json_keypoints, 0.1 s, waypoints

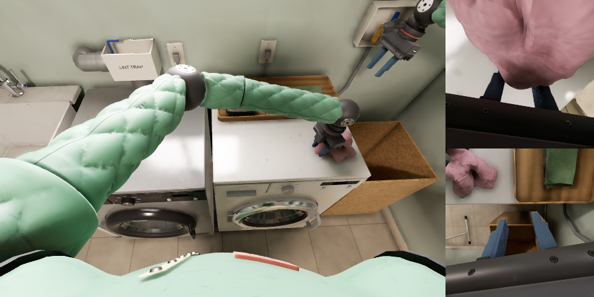R 806 -567 233, -5 26 -96, 97 25 2, 38. L 599 -388 17, 0 0 -100, -95 -31 0, 38. Base. Head 0 56. Camera 136 -10 722, 55 1 -83, 0 -100 -1
{"right": {"points": [812.3, -597.9, 348.8, 778.4, -574.1, 232.5, 834.6, -559.4, 233.6]}, "left": {"points": [598.8, -388.8, 136.9, 571.3, -397.2, 16.9, 626.1, -379.3, 16.9]}, "base": [0.0, 0.0, 0.000], "head": [0.001, 0.977]}

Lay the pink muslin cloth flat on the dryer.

{"left": {"points": [598.7, -388.7, 137.0, 578.7, -394.9, 17.0, 618.8, -381.8, 17.0]}, "base": [0.1, -0.5, -0.001], "head": [0.000, 0.973]}
